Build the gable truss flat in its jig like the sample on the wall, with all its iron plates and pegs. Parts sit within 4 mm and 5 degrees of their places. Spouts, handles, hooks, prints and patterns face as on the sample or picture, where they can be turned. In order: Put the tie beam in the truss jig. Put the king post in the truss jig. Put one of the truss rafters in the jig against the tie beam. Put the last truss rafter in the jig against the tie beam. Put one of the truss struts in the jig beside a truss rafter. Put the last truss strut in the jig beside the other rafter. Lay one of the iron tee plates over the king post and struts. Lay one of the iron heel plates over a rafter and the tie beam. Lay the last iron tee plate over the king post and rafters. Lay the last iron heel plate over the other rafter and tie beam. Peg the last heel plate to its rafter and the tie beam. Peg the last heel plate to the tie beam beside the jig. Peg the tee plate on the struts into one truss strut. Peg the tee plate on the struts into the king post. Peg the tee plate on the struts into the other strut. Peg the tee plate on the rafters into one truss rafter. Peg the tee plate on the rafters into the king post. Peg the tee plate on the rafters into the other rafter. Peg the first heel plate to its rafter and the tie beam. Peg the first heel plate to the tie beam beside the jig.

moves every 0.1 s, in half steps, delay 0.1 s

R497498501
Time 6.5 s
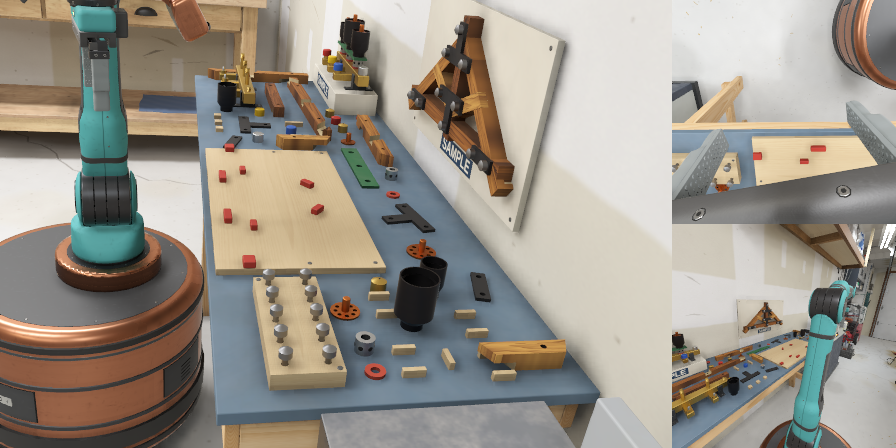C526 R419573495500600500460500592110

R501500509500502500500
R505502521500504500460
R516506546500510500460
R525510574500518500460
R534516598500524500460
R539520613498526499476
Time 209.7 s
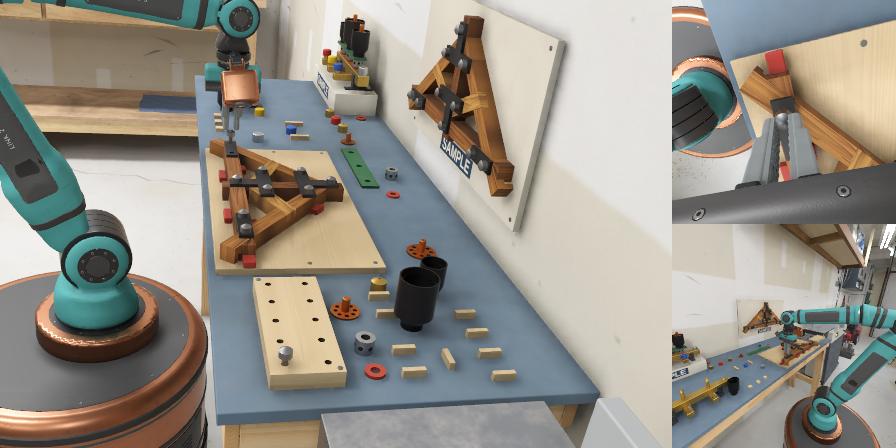C526 R456616599500600500598500519011

R500522500
R500530500
R500542500
R500546500
R500540500
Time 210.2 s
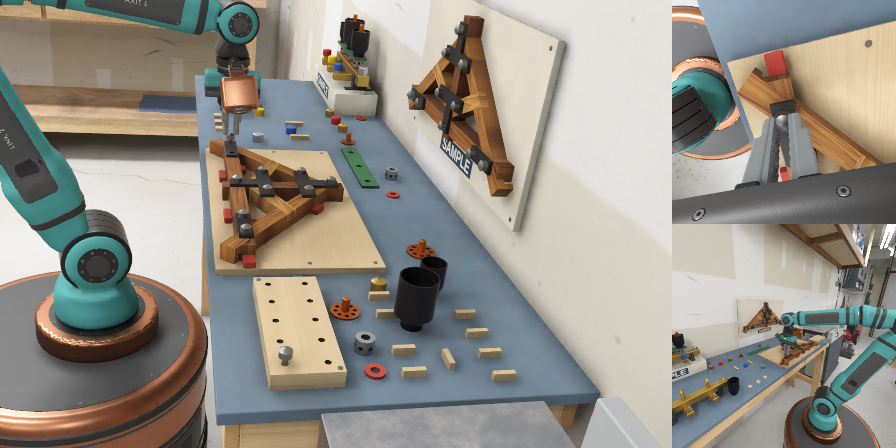C526 R455620599500600500598500519011

R500532500
R500532500
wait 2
R500518500
R501502498
R501476492
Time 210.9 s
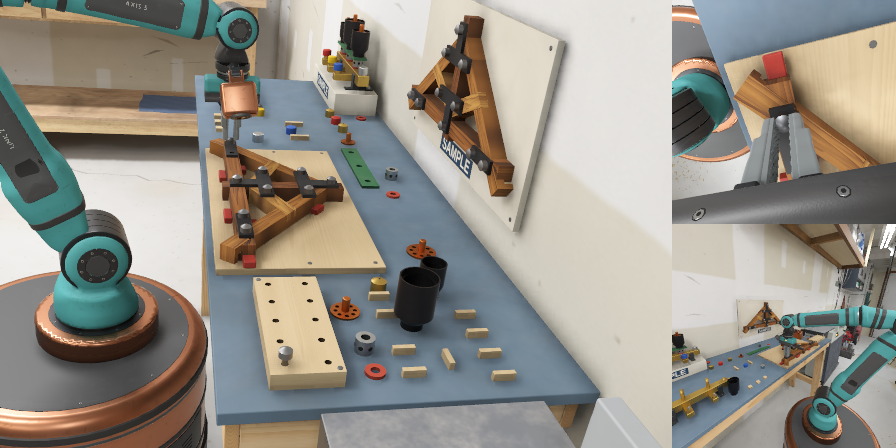C526 R455621599500600500598500519012

R503450480
R509436450
R517442421500500500520
R521462402
R522478393
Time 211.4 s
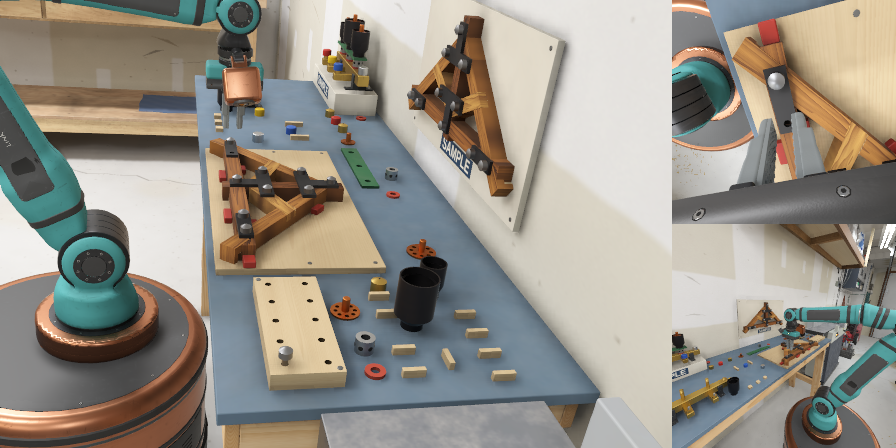C526 R458611587500600501598500519031

R524490390
R524494388
R525498386
R525500380
R526502376
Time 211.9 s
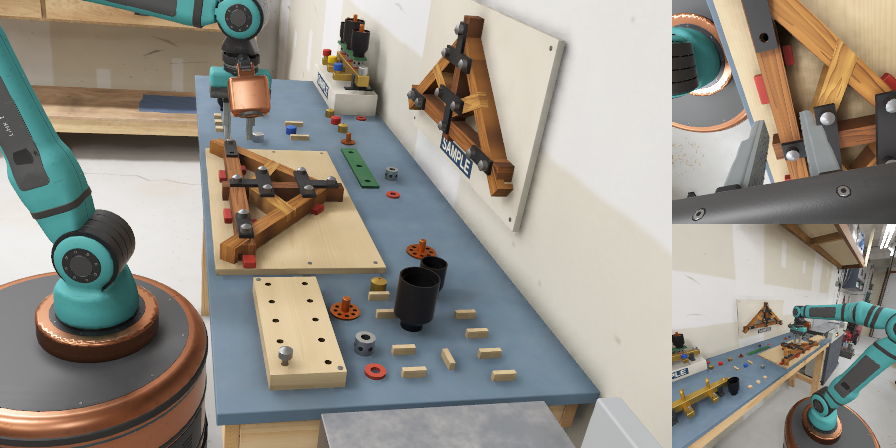C526 R464610562500600501598500519031

R526502371
R526502369
R527500368
R530502366
R530500366
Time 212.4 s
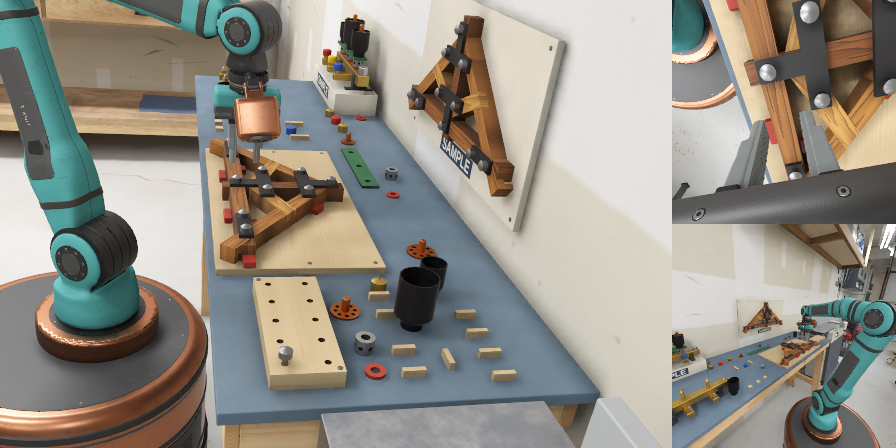C526 R470610534500600501598500519031

R527502368
R527502368
R527502368
R527502368
R527500368
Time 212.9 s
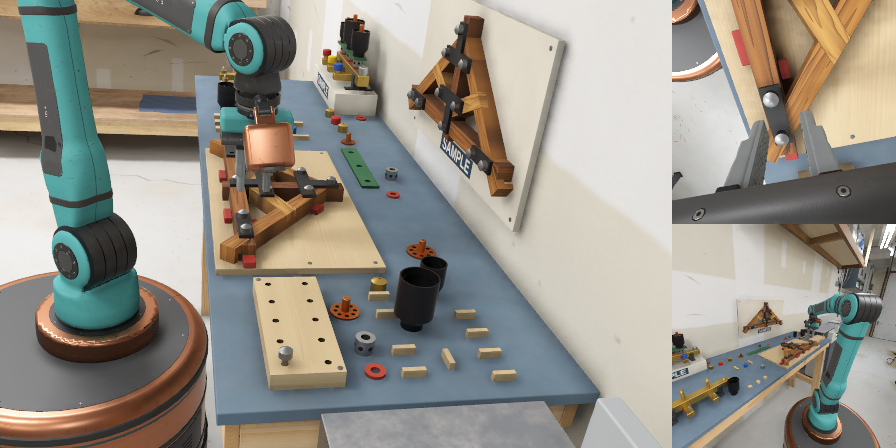C526 R477610504500600501598500519031

R527500368
R526500369
R526502369
R526502369
R526502369
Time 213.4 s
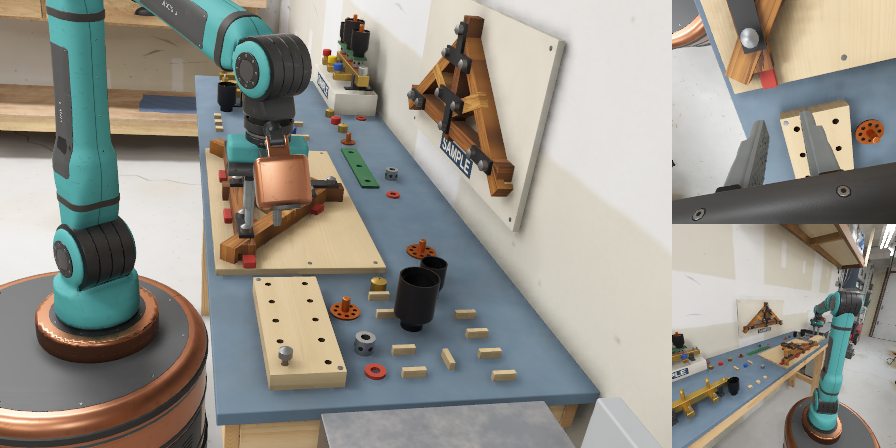C526 R483611478500600501598500519031

R526500371
R526500371
R526500371
R526504371
R527510374
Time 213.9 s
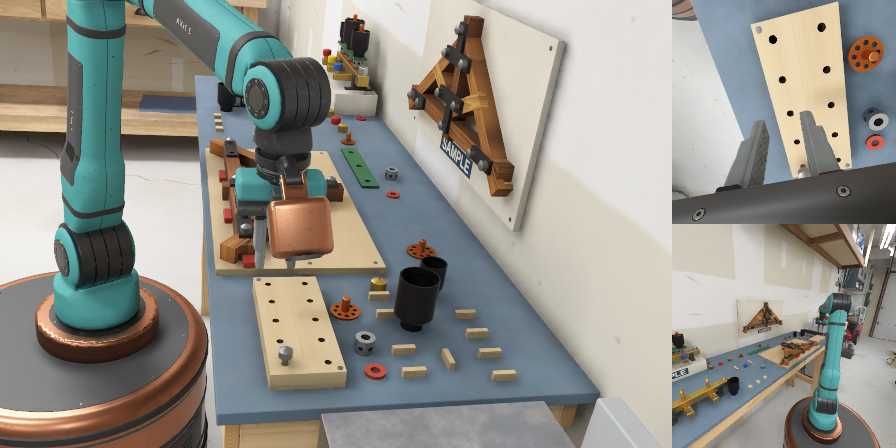C526 R489611448500600501598500519031

R526522378
R523536391
R515552420
R506558451
R501552479
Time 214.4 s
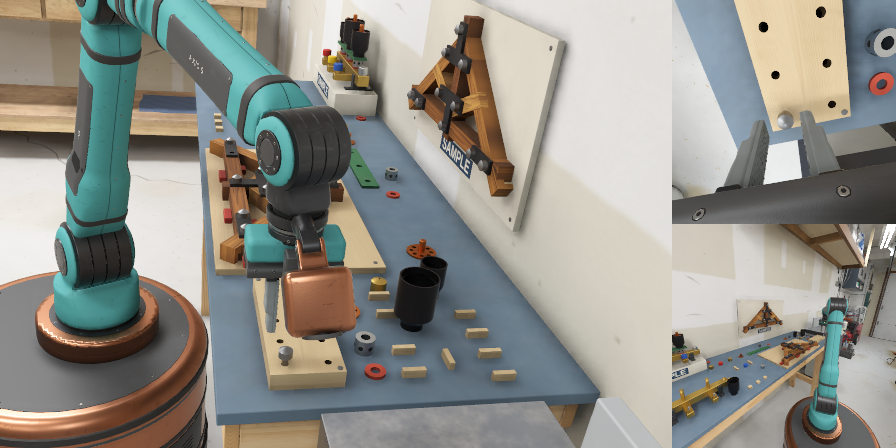C526 R495621423500600501598500519031

R500538494
R498520499
hold
R497498501
hold
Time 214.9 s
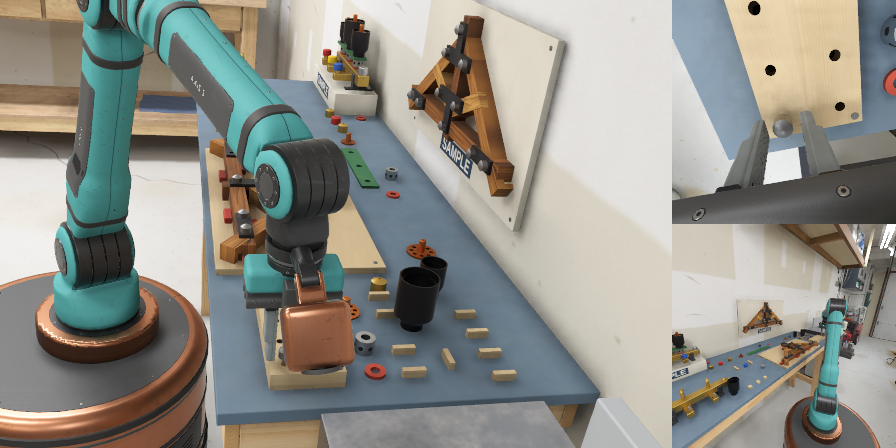C526 R495626422500600500598500519031

hold
hold
hold
R496496501
R495496502
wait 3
R498496499500500500470
hold
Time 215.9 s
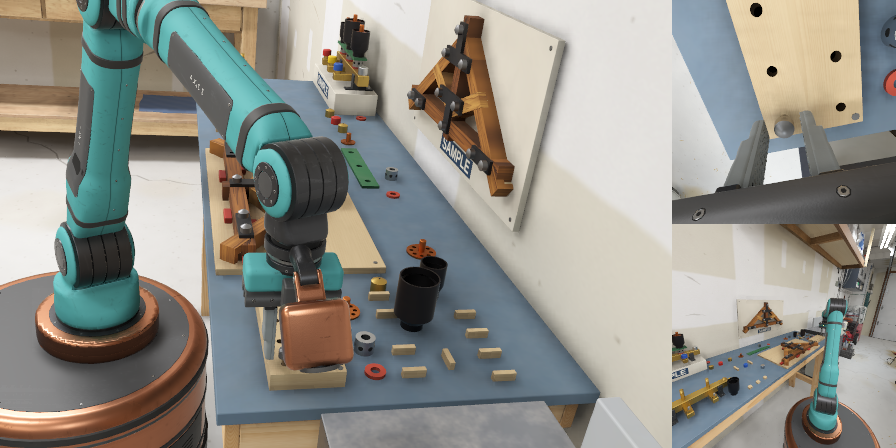C526 R495626423500600500598500519031

hold
R497498501
hold
R497488501
R497476501
R498454506
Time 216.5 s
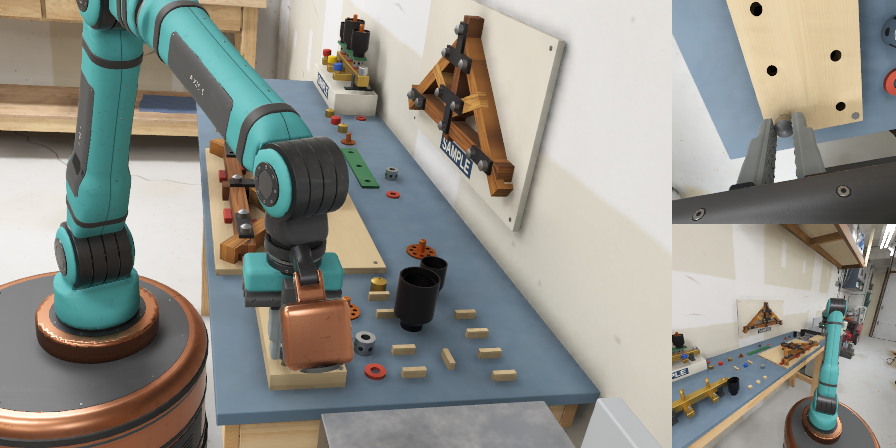C526 R495626422500600500598500519017

R495434513
R491428539
R483434568
R477448598
R473462614
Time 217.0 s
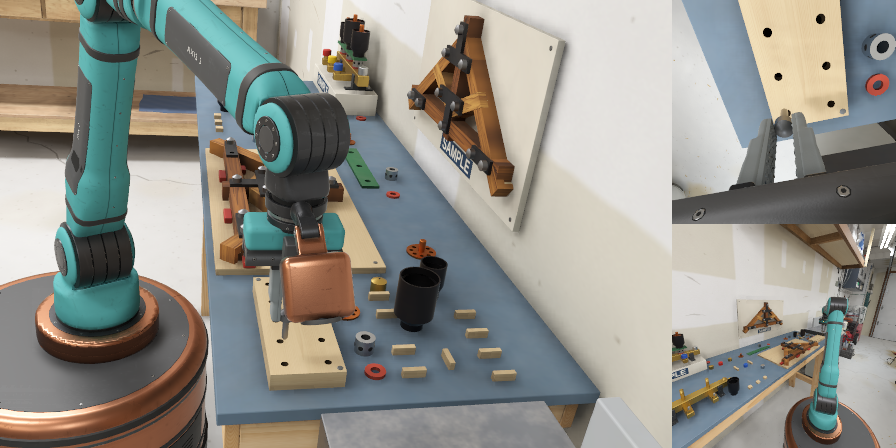C526 R493612430500600500598500519017

R471478621
R470488623
R471492626
R471492626
R471492627
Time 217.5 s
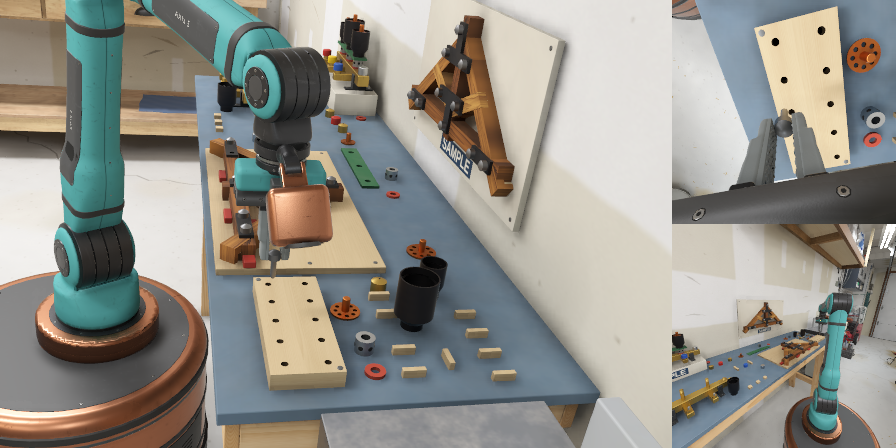C526 R487608458500600500598500519017

R469492625
R469492625
R469492625
R471492626
R471492626
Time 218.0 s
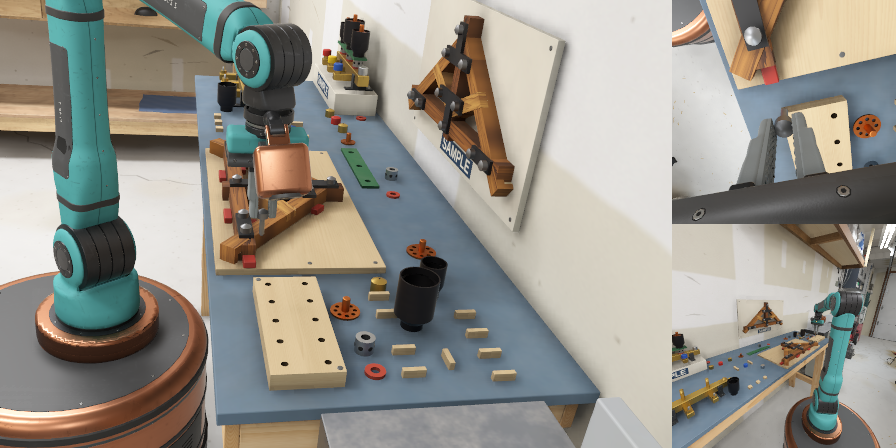C526 R480607486500600499598500519017

R471492626
R469492627
R469492627
R469492625
R471492626
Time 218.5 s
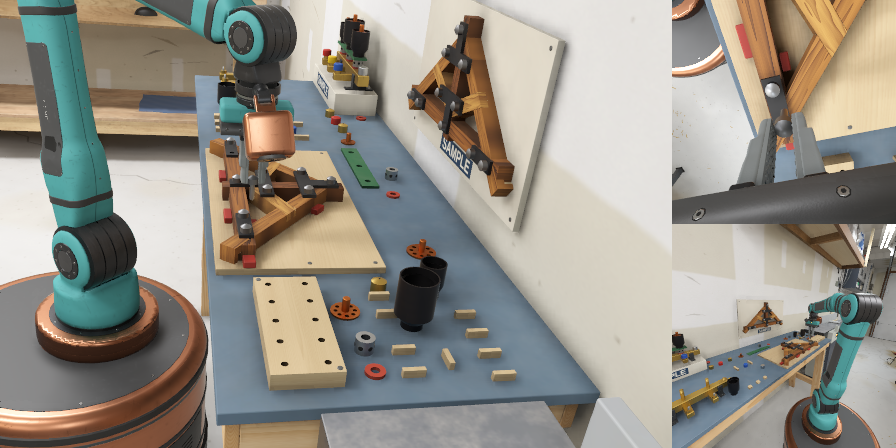C526 R475606512500600499598500519017

R471492626
R471492626
R471492626
R471492626
R472492624
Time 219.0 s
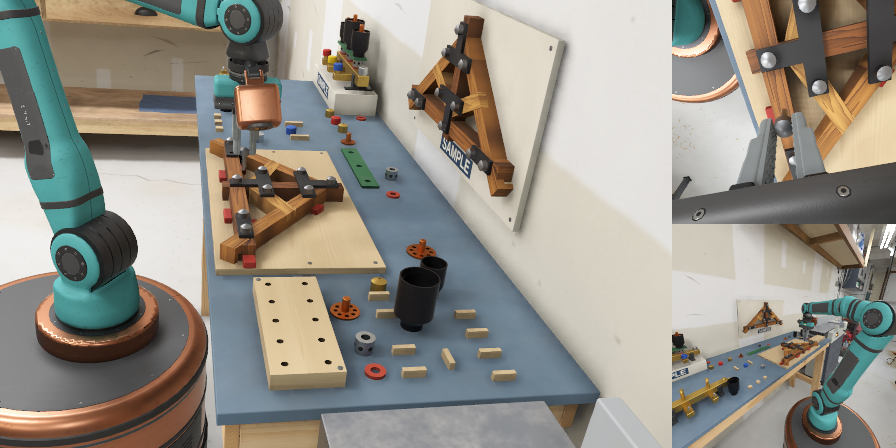C526 R467605543500600499598500519017

R473492622
R473494622
R474500618
R475508616
R478522605
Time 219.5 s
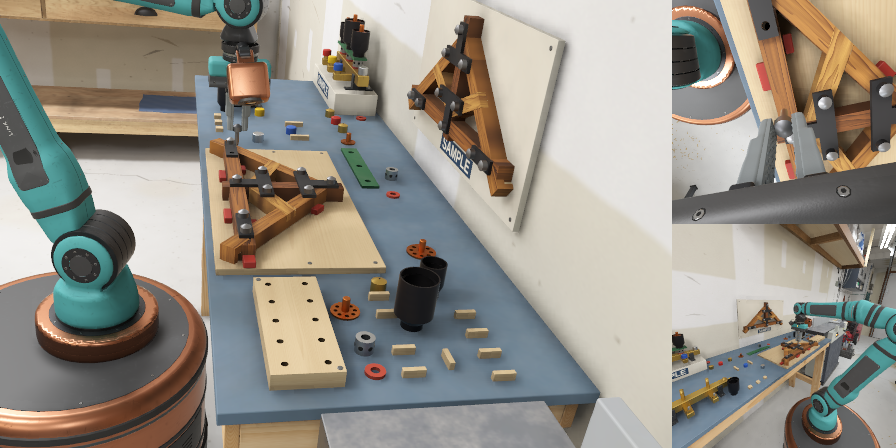C526 R461605570500600499598500519017

R482538589
R487546563
R494546536
R499532515
R501518504
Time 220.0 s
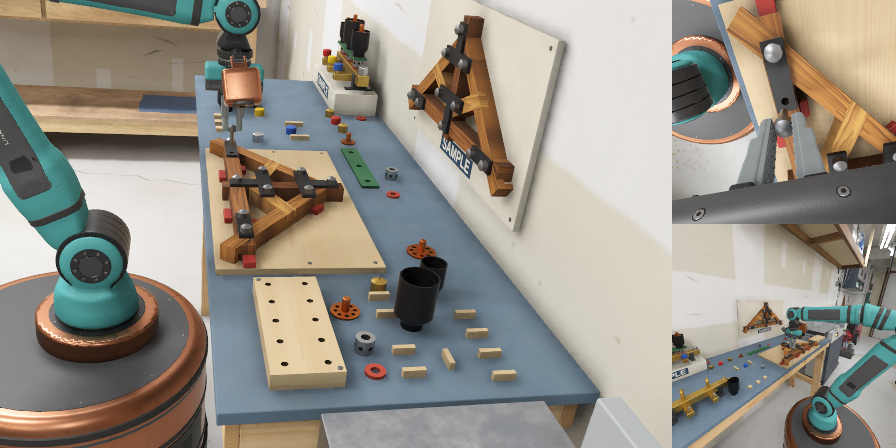C526 R458613586500600500598500519017

R500504500
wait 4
R501500498
R503500499
hold
hold
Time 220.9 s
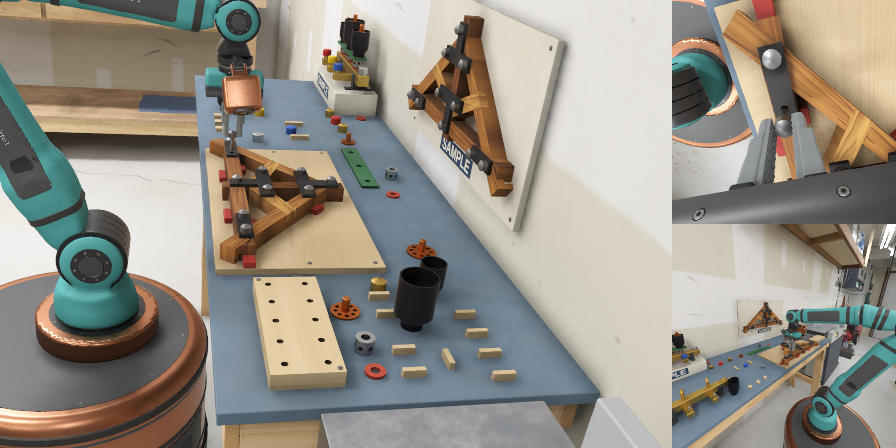C526 R458615586500600500598500519017

hold
R498502499
R498504499
R498510499
R501514498
R501518498
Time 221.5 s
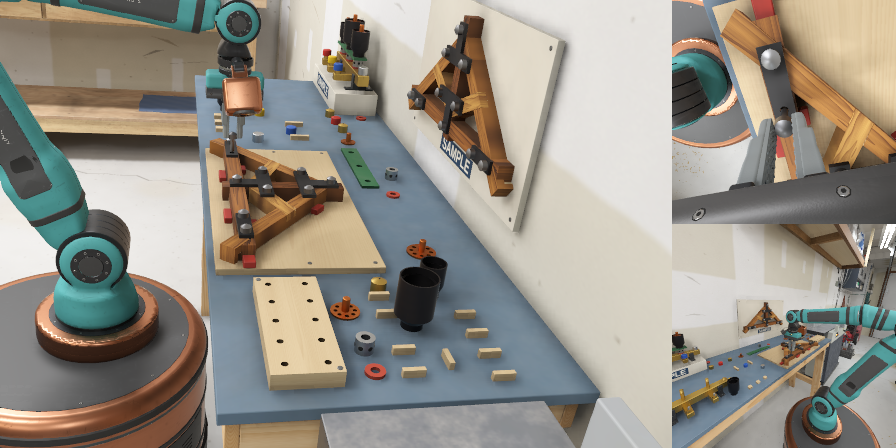C526 R458616586500600500598500519017

R500520500
R498518499
R498514499
hold
R500512500
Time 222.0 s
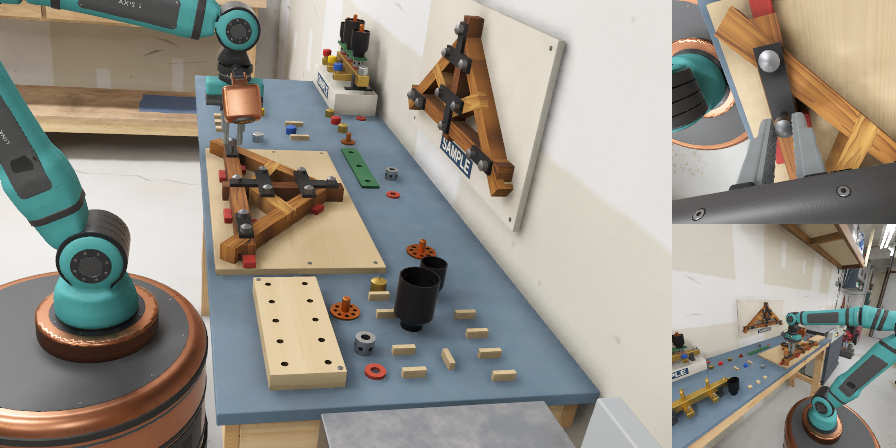C526 R458619586500600500598500519017

R500510500
hold
hold
R500504500500500500510
R500500500500500500506
R500492500
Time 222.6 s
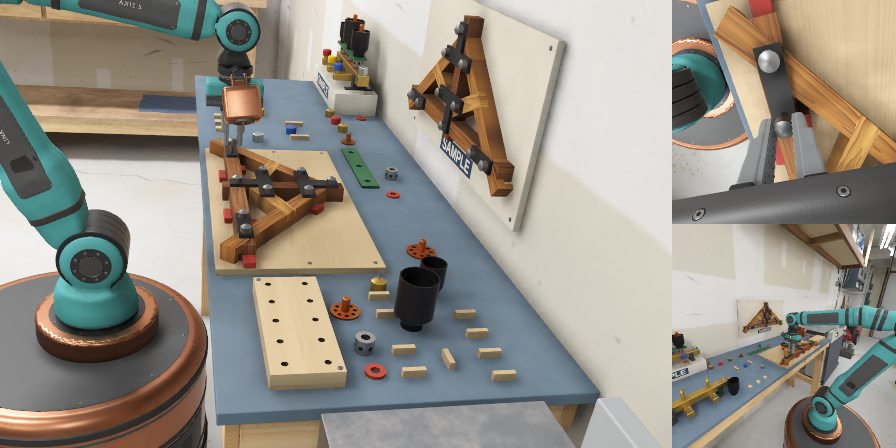C526 R458620586500600500598500519026

R498482499
R498478499
R500478500
R501484498
hold
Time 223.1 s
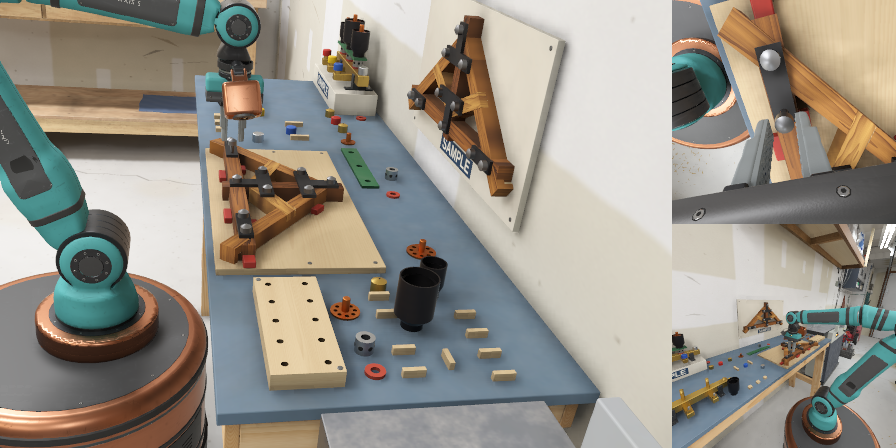C526 R458616586500600500598500519023

hold
hold
R500500500501500498488
hold
hold
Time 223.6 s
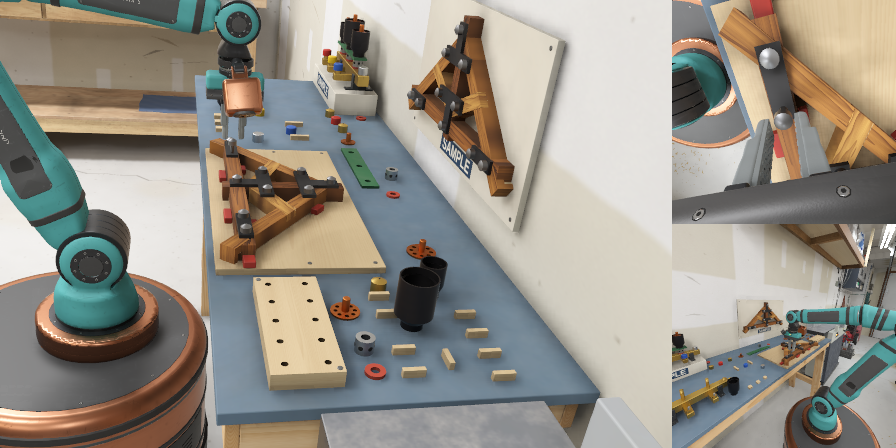C526 R458616586501600500598499519011

R498498499
R498502499
R498510499
R500522500
R500532500
R500544500
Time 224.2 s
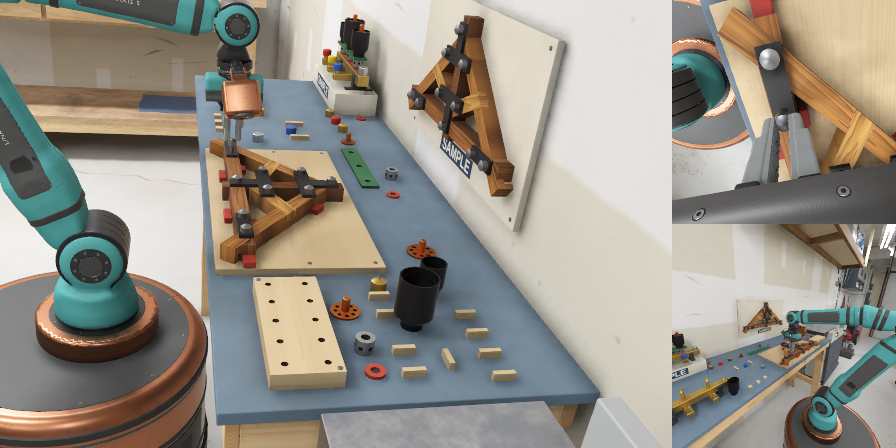C526 R458617586501600500598499519011

R500548500
R500542500
R500534500
R500532500
hold
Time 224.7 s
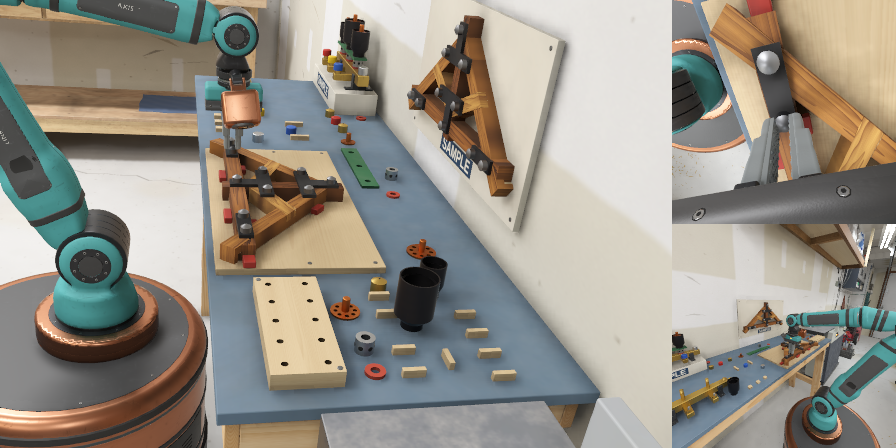C526 R458621586501600500598499519012

hold
R500518500
R500500500
R500464500
R498424499499500502540
R484388497500500500540
R467380493500500500540
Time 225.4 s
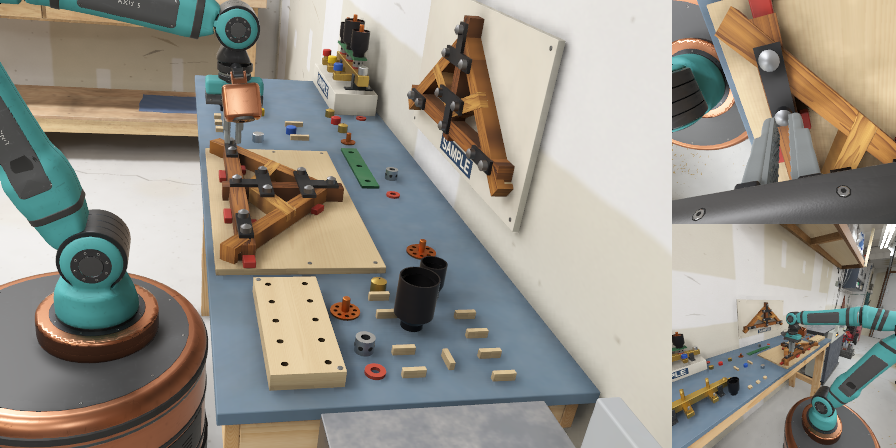C526 R458616586500600500598500519021

R443392489
R427414485
R432440487
R450462491
R476482496
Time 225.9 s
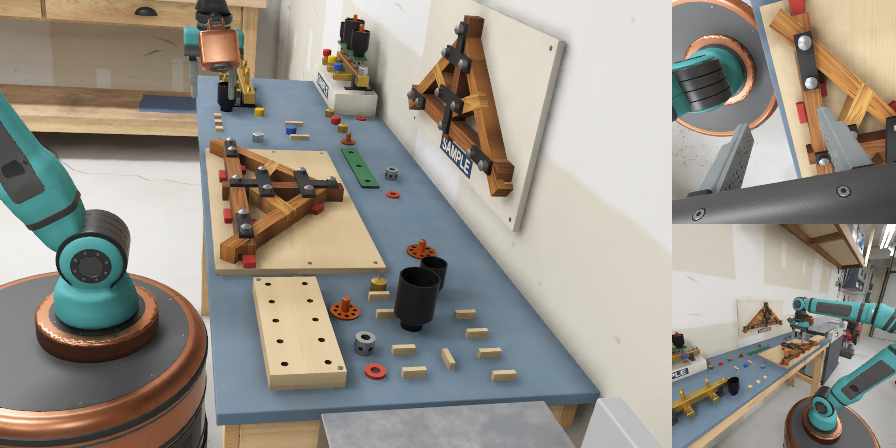C526 R445593583501600500598499519061

hold
hold
hold
hold
hold
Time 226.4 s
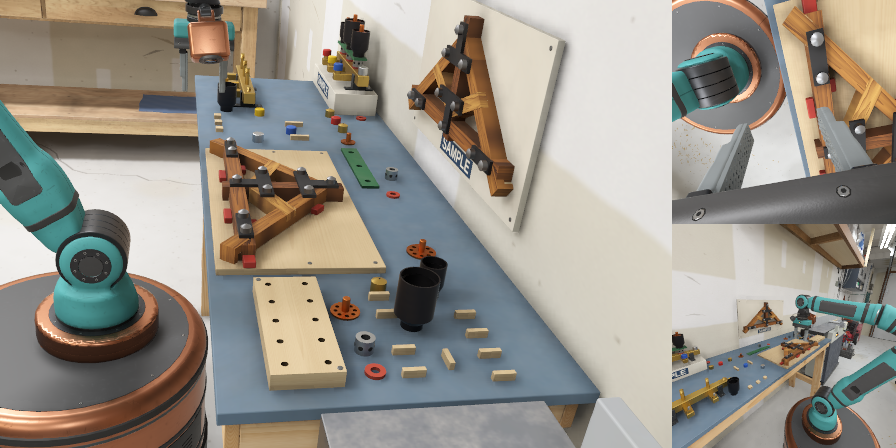C526 R443592583500600500598500519061

hold
hold
hold
hold
hold
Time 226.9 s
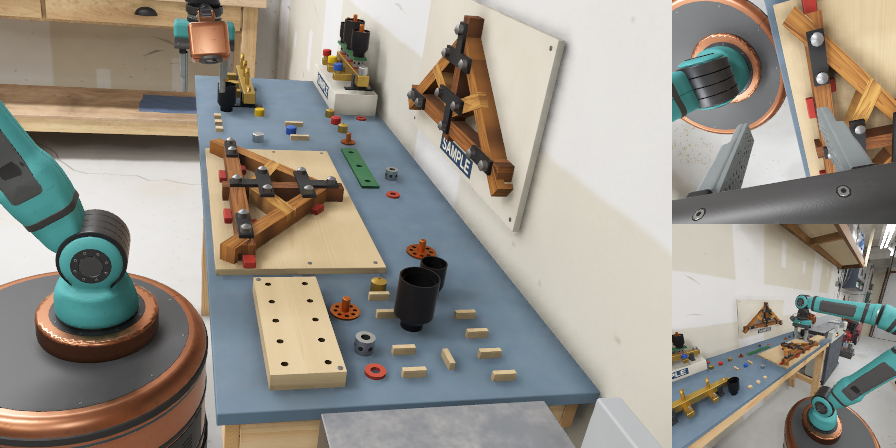C526 R443592583500600500598500519061

hold
hold
hold
hold
hold
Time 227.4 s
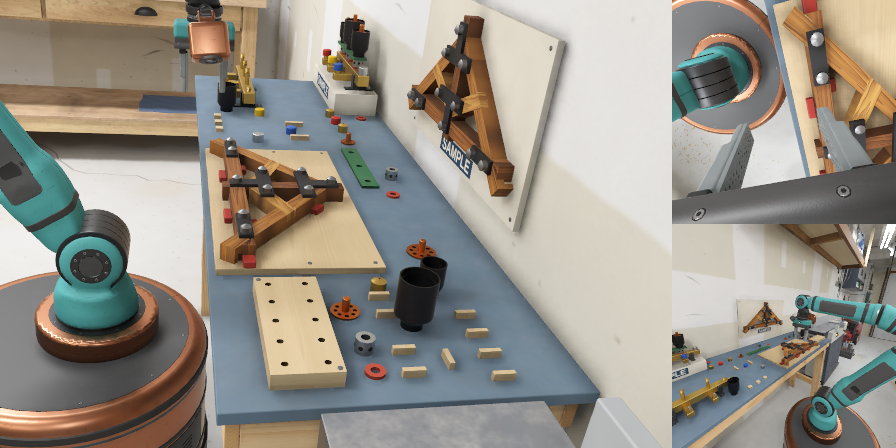C526 R443592583500600500598500519061

done
